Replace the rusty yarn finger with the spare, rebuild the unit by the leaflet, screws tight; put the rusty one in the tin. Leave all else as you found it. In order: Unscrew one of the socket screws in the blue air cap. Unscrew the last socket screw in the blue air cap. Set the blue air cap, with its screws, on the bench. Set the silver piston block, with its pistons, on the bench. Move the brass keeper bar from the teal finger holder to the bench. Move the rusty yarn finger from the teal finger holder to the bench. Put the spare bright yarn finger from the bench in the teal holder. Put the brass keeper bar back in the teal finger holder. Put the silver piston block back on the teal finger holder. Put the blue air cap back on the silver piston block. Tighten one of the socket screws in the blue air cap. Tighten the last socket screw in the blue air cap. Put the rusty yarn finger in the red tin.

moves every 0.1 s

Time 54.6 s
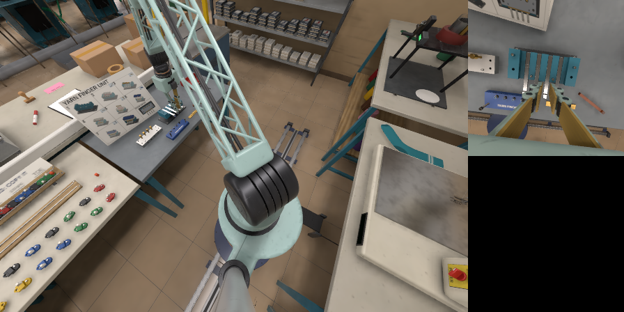C559 R409689456500600500551500586020e446509397

hold
hold
hold
hold
R500489500
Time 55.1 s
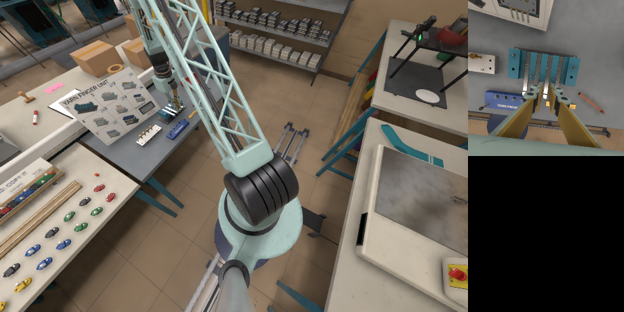C559 R409689456500600500551500586016e446509397

R501480500500499500518
R506480501500493500500
R512489503500485500500
R516495504499476500500
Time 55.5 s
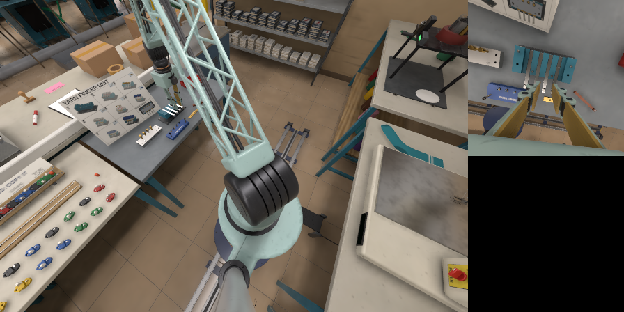C559 R411682456500600501541499591034e449503395

R519498503499469500500
R519501504500466500500
R520502504500466499500
R520503504500466499500
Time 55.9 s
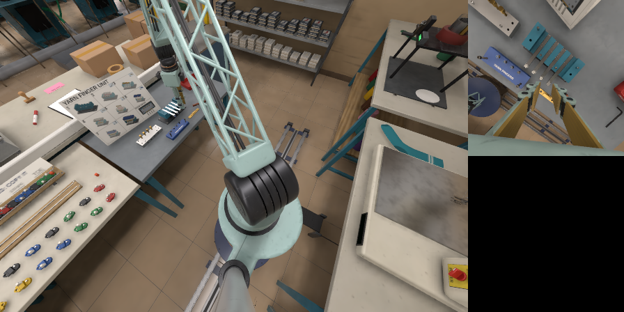C559 R420682458500600500493500600034e454502397

R519505504500466499500
R519507503500466500500
R517509503500466500500
R515513503500467499500
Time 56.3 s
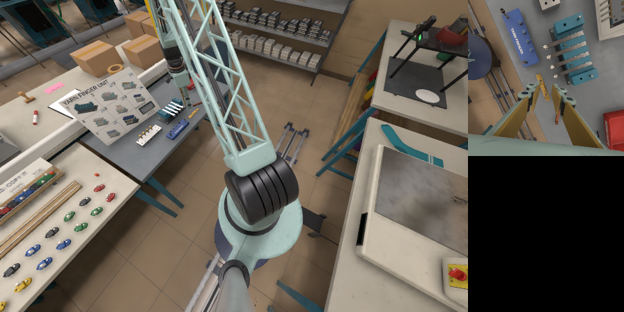C559 R428685459499600500443500582034e459503400

R513515503500468499500
R509517502500473500500
R505517501501481500500
R502512501501490500500
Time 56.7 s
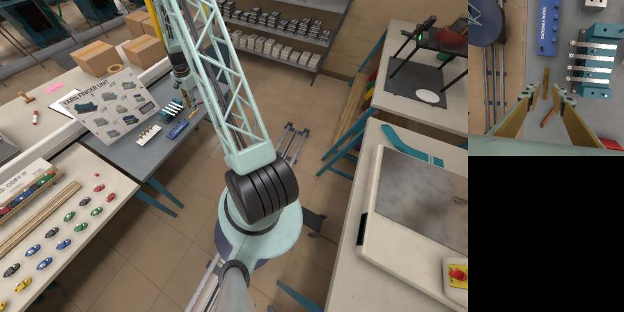C559 R432692460500600500415500553034e460507404

R501507500
hold
hold
hold
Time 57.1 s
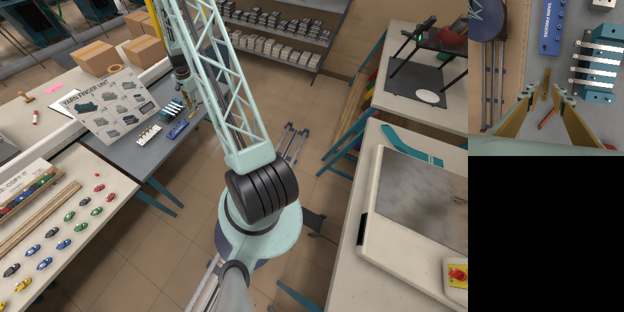C559 R432694460500600500414500551034e460509405

R499510500
R499520500
R500518501
R501509500
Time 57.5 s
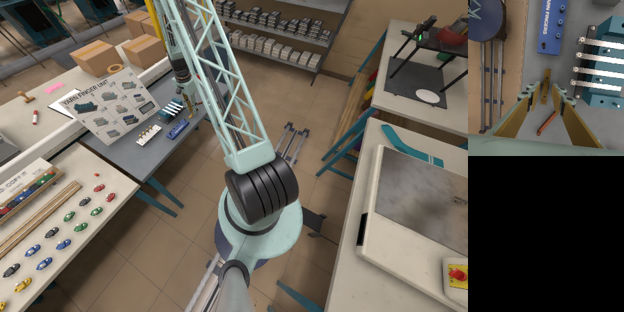C559 R432699460500600500414500551034e459513407

R500505500
R500506500
R500503500
hold
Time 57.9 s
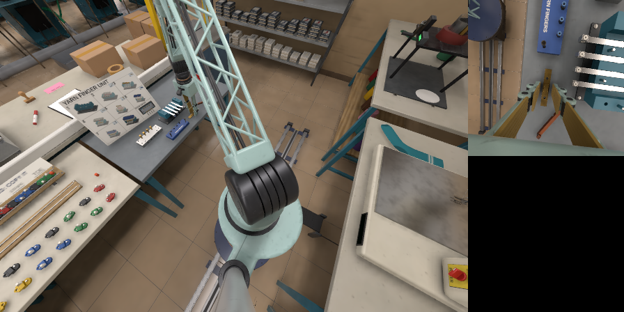C559 R432702460500600500414500551034e458515408

R500500500500500500466
hold
hold
hold
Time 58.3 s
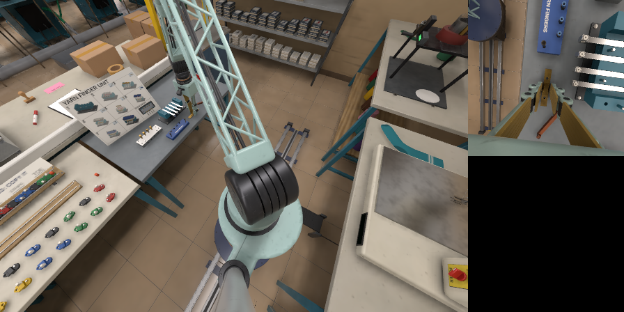C559 R432702460500600500414500551018e458515408

hold
hold
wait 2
R500492500
R499483500
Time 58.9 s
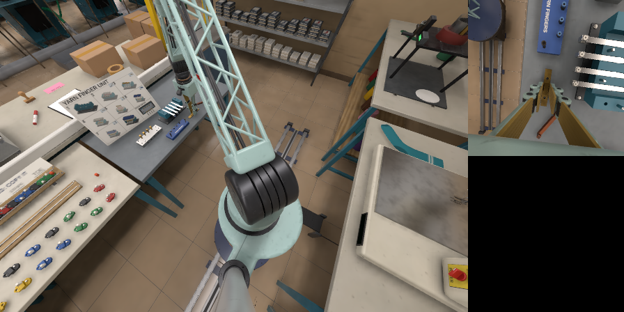C559 R432701460500600500414500551017e458514407

R496472499
R491467499
R481464497
R470465496
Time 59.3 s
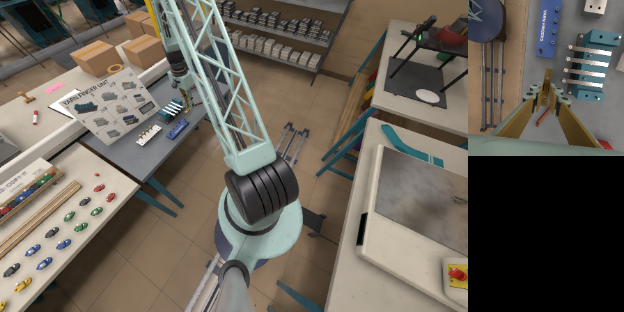C559 R428687460499600500414499551017e458504401

R460473496
R455482495
R455492496
R460498495
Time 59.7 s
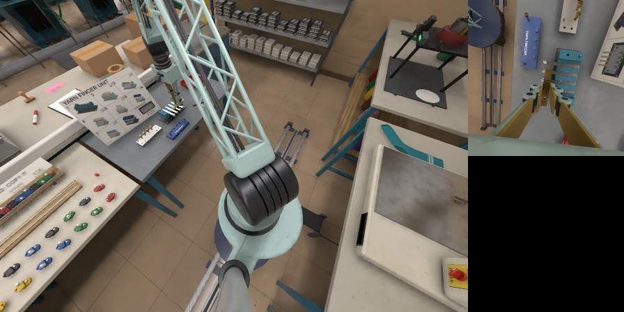C559 R410678458501600500414501551017e449503394

R470505496
R480508497
R490508499
R498507500
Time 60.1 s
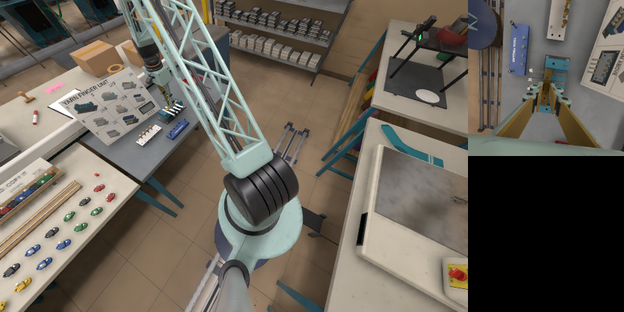C559 R400681457501600500414501551017e443507394

hold
hold
hold
hold
